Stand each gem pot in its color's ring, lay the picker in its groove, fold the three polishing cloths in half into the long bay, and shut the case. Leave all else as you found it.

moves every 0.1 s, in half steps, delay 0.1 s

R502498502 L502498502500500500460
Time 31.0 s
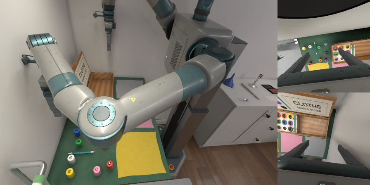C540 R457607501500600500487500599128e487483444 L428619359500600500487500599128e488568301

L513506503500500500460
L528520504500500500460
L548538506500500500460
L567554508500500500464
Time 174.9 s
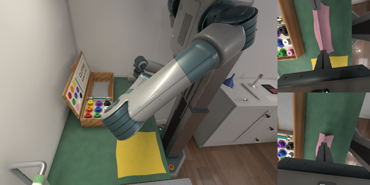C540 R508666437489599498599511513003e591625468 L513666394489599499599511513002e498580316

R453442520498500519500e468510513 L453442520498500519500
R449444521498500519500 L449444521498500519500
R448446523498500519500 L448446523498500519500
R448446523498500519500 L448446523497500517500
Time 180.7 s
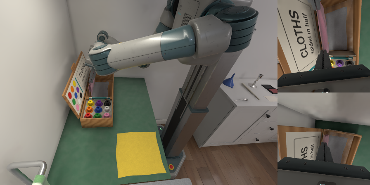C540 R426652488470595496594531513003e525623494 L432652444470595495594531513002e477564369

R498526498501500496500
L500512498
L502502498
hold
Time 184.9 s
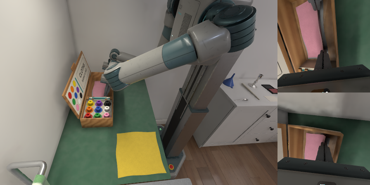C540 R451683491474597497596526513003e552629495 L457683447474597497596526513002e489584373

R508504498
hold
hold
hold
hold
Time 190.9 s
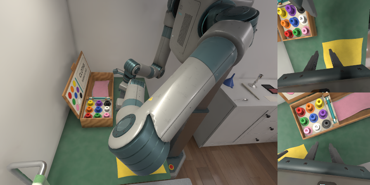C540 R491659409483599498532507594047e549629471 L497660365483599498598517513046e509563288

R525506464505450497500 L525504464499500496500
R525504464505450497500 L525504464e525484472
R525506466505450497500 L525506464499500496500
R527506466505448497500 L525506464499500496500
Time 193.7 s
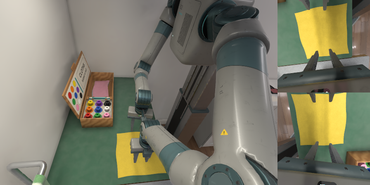C540 R518676369498600500400498502047e520618453 L524676325498600500599502513046e545554264

R512508487502480498500e473482481 L512508487
hold
hold
hold
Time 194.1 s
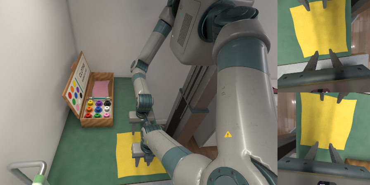C540 R520678366500600501401500487047e515615450 L526678322500600500599500513046e546554263

hold
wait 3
R501500504 L501498506
R501500506 L499498506
hold
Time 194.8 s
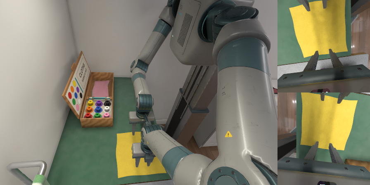C540 R520678366500600501401500487047e515615450 L526678322500600500599500513046e546554263

L501498504
hold
hold
R502508502 L502508502
R502520502 L502520502
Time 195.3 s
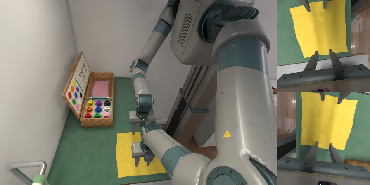C540 R520678366500600501401500487047e515615450 L526678322500600500599500513046e546554263

R502534502 L505534503500498500500
R502544502 L505544503
R503550503 L505552503
R503552503498498500500 L505552503
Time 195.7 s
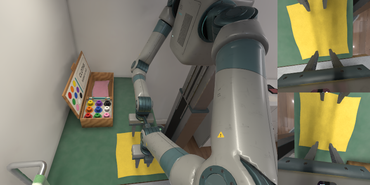C540 R520683366500600501401500487047e516616450 L526683322500600500599500513046e545556264

R501544504 L505544503
R501534504 L505534503
hold
hold
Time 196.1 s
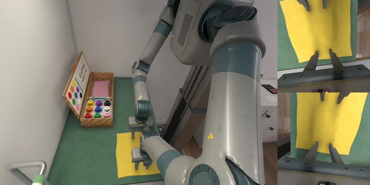C540 R520690366500600500401500486047e517617451 L527690323500600500599500514046e544561267

R502502502
L502502502500500500497
L502502502500500500509
hold
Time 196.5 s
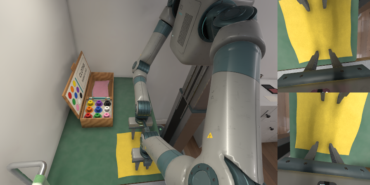C540 R520691366500600500401500486046e518617451 L527691323500600500599500514045e544562267

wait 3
R500502502500500500497 L502502502500500500497
hold
R500502502500500500497 L502502502500500500497
hold
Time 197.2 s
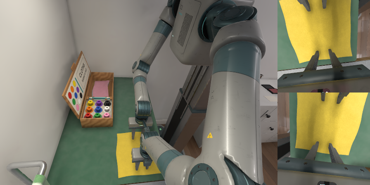C540 R520691366500600500401500486044e517617451 L527691323500600500599500514043e544562267

R500502502500500500497 L502502502500500500497
hold
R502502502500500500497 L502502502500500500497
hold
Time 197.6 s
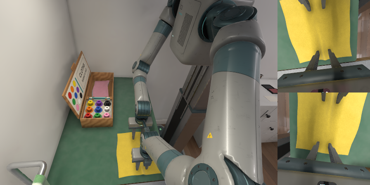C540 R520691366500600500401500486040e517617451 L527691323500600500599500514039e544562267

R502502502500500500497 L502502502500500500497
hold
R500502502500500500497 L502502502500500500497
hold
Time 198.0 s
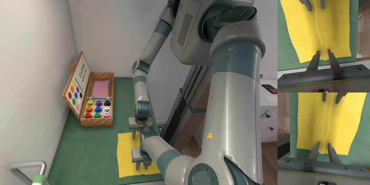C540 R520691366500600500401500486035e518617451 L526691323500600500599500514034e543562267

R501502504500500500497 L502502502500498500497
hold
R503502503500500500497 L502502502500500500497
hold
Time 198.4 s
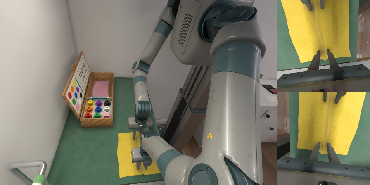C540 R520691366500600500401500486030e517617451 L526691323500600500599500514030e544562267

R503502503500500500497 L502502502500500500497
hold
R500502502500500500497 L502502502500500500497
hold
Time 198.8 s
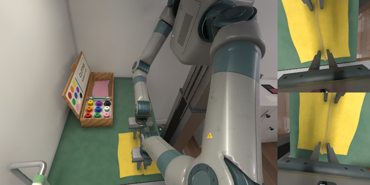C540 R520691366500600500401500486026e518617451 L526691323500600500599500514026e543562267

R500502502500500500497 L502502502500500500497
hold
R501502504500500500497 L502502502500500500497
hold
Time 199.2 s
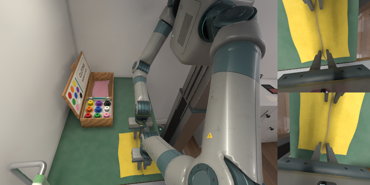C540 R520691366500600500401500486021e517617451 L526691323500600500599500514021e543562267

R501502504500500500497 L502502502500500500497
hold
R500502502500500500497 L502502502500500500497
hold
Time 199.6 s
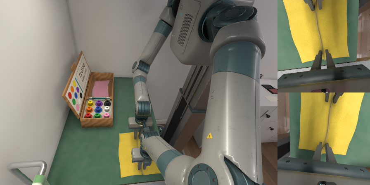C540 R520691366500600500401500486016e517617451 L526691323500600500599500514017e543562267

R502502502500500500497 L502502502500500500497
hold
R503502503500500500497 L502502502500500500497
hold
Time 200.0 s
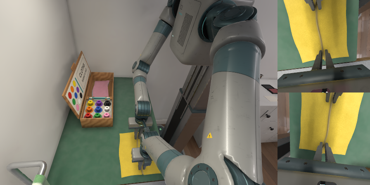C540 R520691366500600500401500486012e517617451 L526691323500600500599500514012e543562267

R501502504500500500497 L502502502500500500497
hold
L504502501500500500497
hold
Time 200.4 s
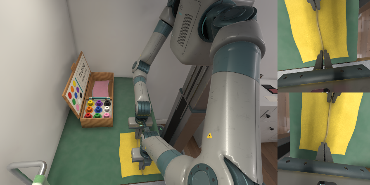C540 R520691366500600500401500486003e517617451 L526691323500600500599500514005e543562267

R500502502500500500497
hold
hold
R500488502500502502504 L502488502500500502504
R500472502499502504500 L502472500501500504500
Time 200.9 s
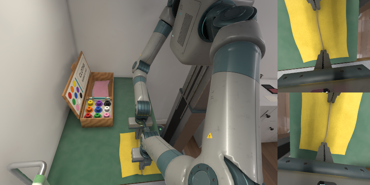C540 R520691366500600500401500486002e517617451 L526690323500600500599500514002e544562267

R500448502500502508500 L500448500499500506500
R500430502498500511500 L498430500500500508500e526458476
R500420502499500513500 L497420503498500511500e530456475
R497416503499500513500 L497416503499500513500e531452475
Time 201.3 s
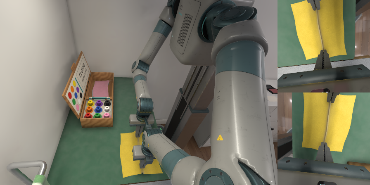C540 R520683366496600499401496486003e517616451 L526683322497600500599503514002e547559265

R495416503498500511500 L493416504499500513500e532454477
R489416504500502510500 L489416504499500513500e530456479
R481418506499502513500 L479418507497500513500e531464481
R471422508499502516500 L471420508497500517500e526468486
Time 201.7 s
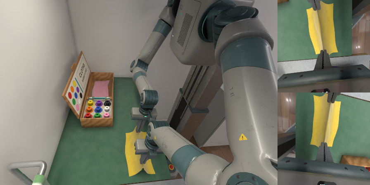C540 R519671366490600498401490487003e514615451 L525671323490599499599510514002e551552261

R462426512498500519500 L460426513498500519500e520476490
R454430516498500521500 L452430514498500521500
R446434518498500521500 L444432516496500521500
R443436518499500523500 L442436516496500521500
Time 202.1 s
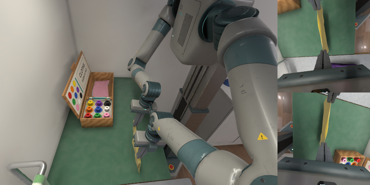C540 R513659368481598497403481487003e510613451 L519660324481598498597519513002e555547259

R438436517499500523500 L440436517496500521500
R440436517499500523500 L440438517496500521500
R438436517498500521500 L438436517497500523500
R439438519498500521500 L439438519497500523500
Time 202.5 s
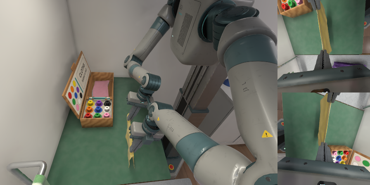C540 R503650370470595496406470487003e504609451 L509650326470595496595530513002e554546259

R438442524497500523500e450468513 L438442524497500523500
R434448528497500523500e443462520 L434446528496500521500
R434456535e443464529 L434456535497500517500
R433466539498500511500 L431464539e436504518
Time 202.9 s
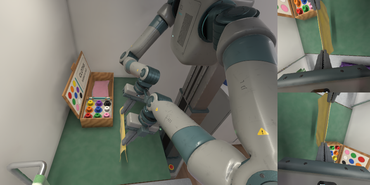C540 R494641373459591495410459488003e497605453 L499642329460591495591541512002e551546259

R432478545 L432476545499500506500e427508524
R432484547501500504500 L432484547499500504500e421512531
R433490551 L435490551e420516536
R435494551 L436494553e420514536
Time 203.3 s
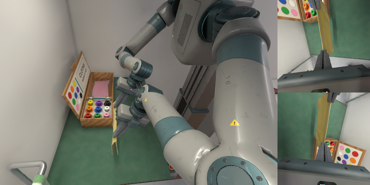C540 R483638379456590494411456488003e489600460 L489638336456590494589544512002e541547263

R436496553498500502500 L436494553500500502500
R436496553 L436496553
R436496553498500502500 L436496553501500504500
R436496553 L436496555
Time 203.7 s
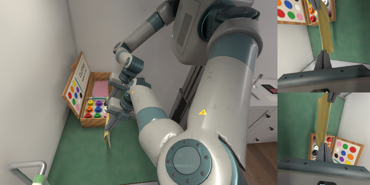C540 R473638387455589494412455488003e485598470 L478638343456589494589545512002e529550269

R434496553 L436496553
R434496553500500502500 L434496553498500502500
R434496553 L434496553
R436498553501500504500 L436496555e433504551
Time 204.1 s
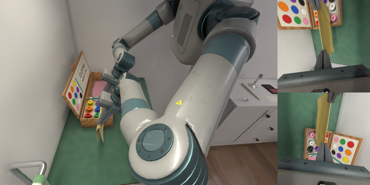C540 R462637394455589494412455488003e481595479 L468637351455589494588546512002e519552275

R436498555 L436496555e437502550
R438496552 L438494552500500502500e441498549
R446496544498500502500 L448494544
R460496533 L460496533
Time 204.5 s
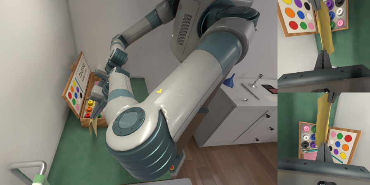C540 R452637402454588495412453488003e479592488 L458637358454589494588546512002e509553283

R478498521 L478498521
hold
hold
hold
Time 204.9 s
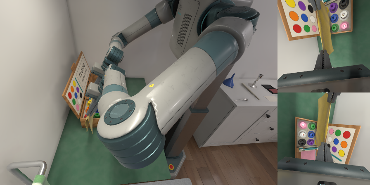C540 R448637405453588494413453488003e478590493 L454637362454589494588546512002e505553287

L500498502
R501498504
hold
hold
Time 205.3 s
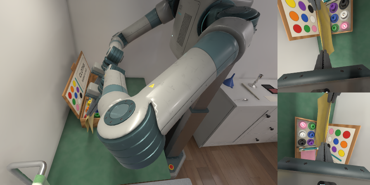C540 R448637405453588494413453488003e478590493 L454637362454589494588547512002e505553287

hold
hold
hold
hold
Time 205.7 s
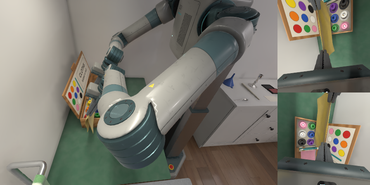C540 R448637405453588494413453488003e478590493 L453637362454588494588547512002e505553287

hold
hold
hold
hold
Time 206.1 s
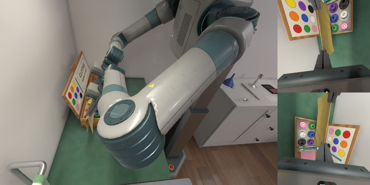C540 R448637405453588494413453488003e478590493 L453637362454588494588547512002e505553287

hold
hold
hold
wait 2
R502498500e523528493
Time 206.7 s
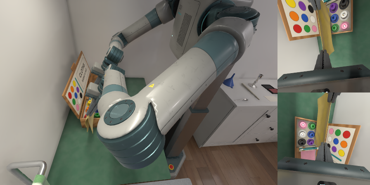C540 R448637405453588494413453488003e478590493 L454637362454589494588547512002e505553287

Re548556486
Re573580476
Re584588470
Re590588462
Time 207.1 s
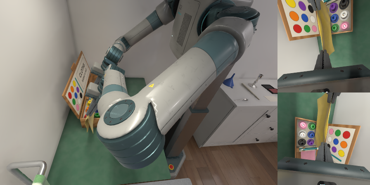C540 R448637405454589494412454488003e483596492 L453637362454589494588547512002e505553287

Re595584455
Re597578447
Re598570440
Re598564434
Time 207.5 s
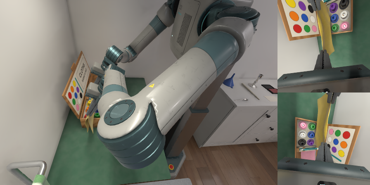C540 R448637405454589493412454488003e497609486 L454637362454589494588547512002e505553287

Re599556428
Re600550421
Re601542415
R501498504e599534409
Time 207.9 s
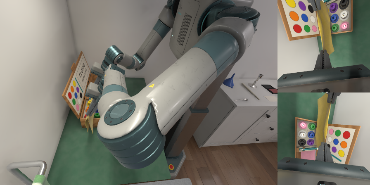C540 R448637405454589493412454488003e512618476 L454637362454589494588547512002e505553287

Re598524403
Re584516413
R503498503
hold
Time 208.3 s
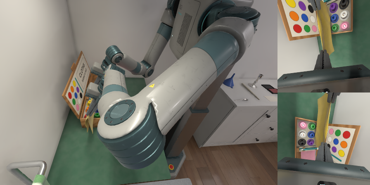C540 R448637405454589493412454488003e527623462 L454637361454588494588547512002e504553287

hold
hold
hold
hold
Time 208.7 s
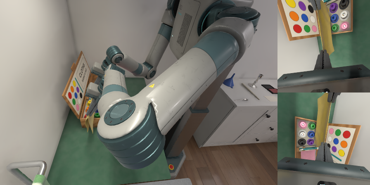C540 R448637405453588494413453488003e531624459 L453637362454589494588547512002e504553287

hold
hold
hold
hold
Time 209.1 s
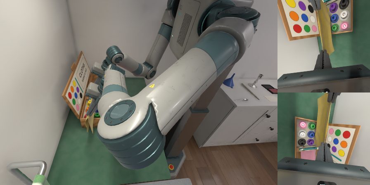C540 R448637405453588494413453488003e531624459 L454637361454588494588547512002e504553287

hold
hold
hold
hold
Re486498511
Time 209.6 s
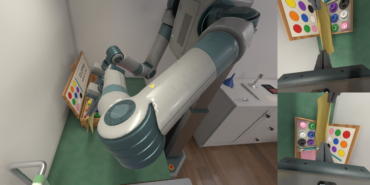C540 R448637405453588494413453488003e531624459 L454637361454589494588547512002e504553287

Re462494535
Re437488560
Re422482574
Re412476578
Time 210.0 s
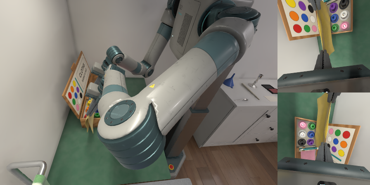C540 R448637405453588494413453488003e527623462 L454637361454588494588547512002e504553287

Re410470576
Re409462573
Re408456569
Re409450564
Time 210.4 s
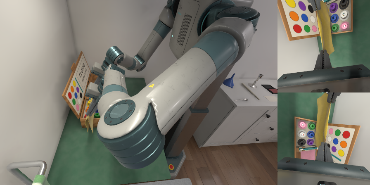C540 R448637405453588494413452488003e514620474 L453637362454588494588547512002e504553287

Re411446560
Re412440556
Re412436549
Re413430545
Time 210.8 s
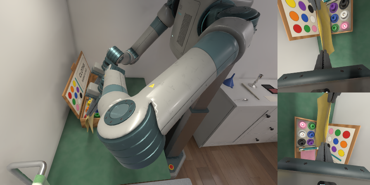C540 R448637405453588494413452488003e501612483 L453637362454588494588547512002e505553287

R502498502e415426541
Re417422534
Re420418529
Re421414525
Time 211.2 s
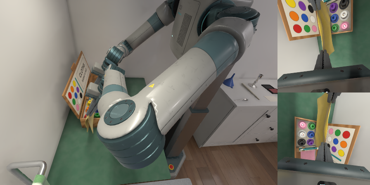C540 R448637405453588494413452488003e488601490 L454637362454588494588547512002e505553287

Re424410518
Re428408515 L503498503
R503500516499500496500e441416521 L503498516500500498500
R505500532500500492500e460436531 L504498530499500496500
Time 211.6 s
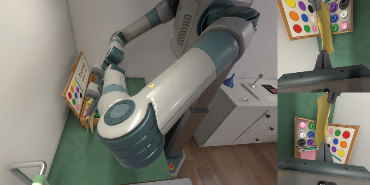C540 R448637405453588494413452488003e477589493 L454637362454588494588547512002e505553287

R505500552502500489500 L507498550500500492500
R508500566501500485500 L507498564502500489500
R506498576501500485500 L508498576501500485500
R509498580501500485500 L509498580501500485500
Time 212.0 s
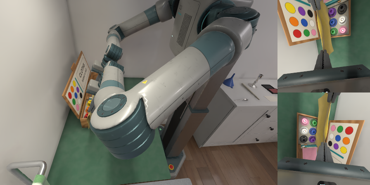C540 R448637412458590495410457488003e472580499 L454637368457590495590543512002e501554291

R509500580501500485500 L509500580501500485500
R509500580503500485500 L509500580501500485500
R506500578503500485500 L506500578503500485500e455502569
R505498579501500487500 L505498579501500487500
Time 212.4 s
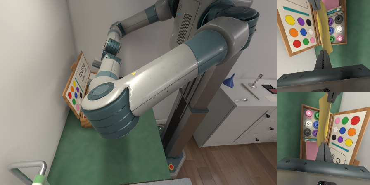C540 R449637424465593495407464487003e473578511 L455637381465593495593535513002e493555301

R502498502500500500500 L501496494500500502500
hold
hold
hold
